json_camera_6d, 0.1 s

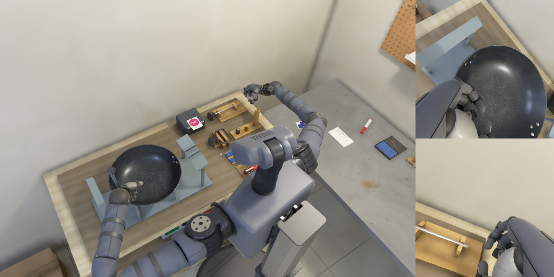R 219 -216 1906, -32 60 73, -43 -78 45, 10, tips 17 29 106, 18 65 108, 6 43 75, -10 40 66, -21 39 59. L -272 179 1377, 56 -22 80, 74 -31 -60, 5, tips 18 -33 106, 18 -62 108, 7 -44 74, -10 -40 66, -21 -39 59. Base. Camera 1478, 2 -62 -78
{"right": {"position": [0.219, -0.216, 1.906], "rotation": [-0.840, 0.173, -0.514, -0.434, -0.783, 0.446], "gripper": 0.010, "thumb": [0.017, 0.029, 0.106], "index": [0.018, 0.065, 0.108], "middle": [0.006, 0.043, 0.075], "ring": [-0.010, 0.040, 0.066], "little": [-0.021, 0.039, 0.059]}, "left": {"position": [-0.272, 0.179, 1.377], "rotation": [-0.384, -0.923, 0.011, 0.736, -0.313, -0.600], "gripper": 0.005, "thumb": [0.018, -0.033, 0.106], "index": [0.018, -0.062, 0.108], "middle": [0.007, -0.044, 0.074], "ring": [-0.010, -0.040, 0.066], "little": [-0.021, -0.039, 0.059]}, "base": [0.000, 0.000, 0.000]}

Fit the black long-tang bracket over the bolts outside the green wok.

{"right": {"position": [0.163, -0.222, 1.906], "rotation": [-0.809, 0.235, -0.539, -0.496, -0.765, 0.410], "gripper": 0.010, "thumb": [0.017, 0.030, 0.106], "index": [0.018, 0.065, 0.107], "middle": [0.006, 0.043, 0.075], "ring": [-0.010, 0.041, 0.066], "little": [-0.021, 0.039, 0.059]}, "left": {"position": [-0.272, 0.180, 1.377], "rotation": [-0.384, -0.923, 0.010, 0.735, -0.313, -0.601], "gripper": 0.005, "thumb": [0.018, -0.033, 0.106], "index": [0.018, -0.062, 0.108], "middle": [0.007, -0.044, 0.074], "ring": [-0.010, -0.041, 0.065], "little": [-0.021, -0.039, 0.059]}, "base": [0.000, 0.000, 0.000]}
